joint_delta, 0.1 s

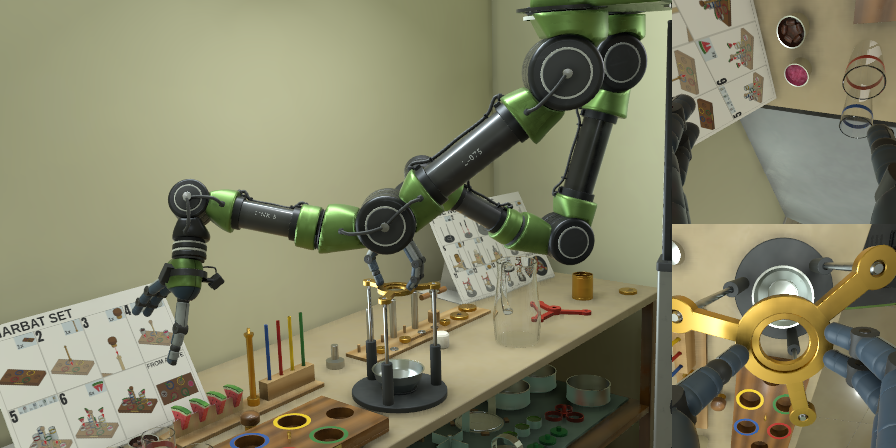R joints -37 9 114 -23 -89 -150, 479 20 260, -1 -1 -100, -100 0 1, 57, tips 0 -36 145, 12 39 147, -12 38 147. L joints 20 45 58 -27 -101 -46, 728 506 275, 47 14 -87, -80 49 -35, 126, tips 0 75 145, 12 -74 147, -12 -74 147. Torso joints 752. Base. Camera -222 1636 744, 45 -87 -20, -89 -45 -5

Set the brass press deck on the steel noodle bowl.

R500490488500521509485t500529491i500476495m500477495 L500500501500500500500 B500500500
